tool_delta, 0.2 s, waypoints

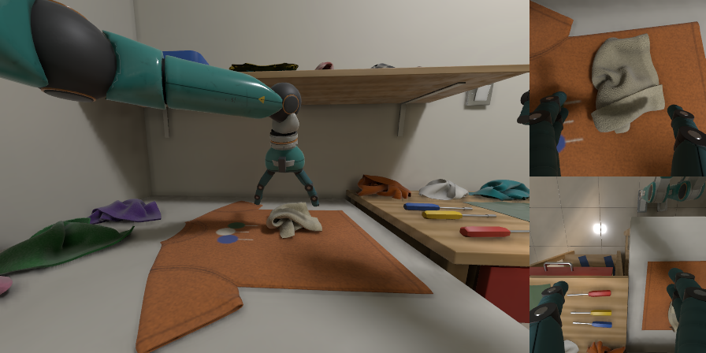R 365 -43 188, 1 100 1, -100 1 1, 126, tips 0 -75 146, 12 74 147, -12 74 147. L 54 128 447, 8 93 35, 97 0 -23, 126, tips 0 75 145, 12 -74 147, -12 -74 147. Base. Head 0 9. Camera 974, 0 15 99, 100 0 0

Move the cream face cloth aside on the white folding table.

R500500500500501499500 L500500510500500500500 B500500500
